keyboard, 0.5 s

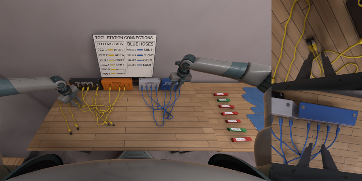R 297 584 455, 0 100 0, 100 0 0, 30. L -469 680 385, 1 100 0, 36 0 93, 30. Base. Head 0 52. Camera 701, 0 79 61, 100 0 0

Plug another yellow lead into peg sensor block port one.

R> a1 L> a18 r57 s12
